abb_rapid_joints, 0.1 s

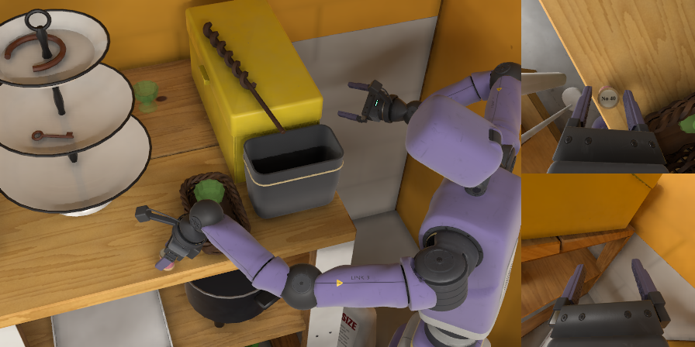R joints 2 101 -28 117 -39 -35 -77, 427 -352 54, 98 -5 -19, 6 -84 53, 68. L joints 84 32 -57 53 -129 75 27, 573 257 38, 52 11 -85, 20 -98 0, 46. Torso joints 314. Camera 3 955 1200, 31 -62 -72, -89 -46 1
T_ROB_R: MoveAbsJ [2.2,101.5,-28.2,117.4,-38.6,-35.5,-77.3], vmax, fine, tool0;
T_ROB_R: g_MoveTo 68.0;
T_ROB_L: MoveAbsJ [84.3,32.0,-57.2,52.6,-128.9,74.9,26.5], vmax, fine, tool0;
T_ROB_L: g_MoveTo 46.2;
Set_torso [314.3];

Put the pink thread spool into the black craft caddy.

T_ROB_L: MoveAbsJ [84.3,31.8,-57.3,52.4,-129.0,74.9,26.5], vmax, fine, tool0;
T_ROB_L: g_MoveTo 6.1;
